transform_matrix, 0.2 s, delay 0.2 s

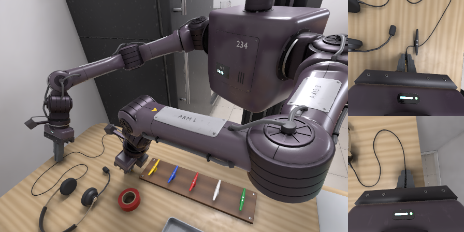R 720 -263 15, 39 21 -89, 48 -88 0, 2. L 513 -58 20, 20 -37 -91, -88 -47 0, 5. Base. Camera 563 391 514, -38 -72 -58, -85 52 -8
right matrix: 0.783 0.481 0.395 0.720 0.431 -0.876 0.214 -0.263 0.449 0.003 -0.894 0.015; gripper: 0.002
left matrix: 0.430 -0.880 0.199 0.513 -0.799 -0.474 -0.369 -0.058 0.419 -0.001 -0.908 0.020; gripper: 0.005
base: 0.000 0.000 0.000

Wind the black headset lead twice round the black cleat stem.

right matrix: 0.783 0.480 0.395 0.721 0.430 -0.877 0.214 -0.264 0.449 0.003 -0.893 0.014; gripper: 0.006
left matrix: 0.430 -0.880 0.202 0.558 -0.799 -0.476 -0.368 -0.127 0.420 -0.003 -0.908 0.021; gripper: 0.000
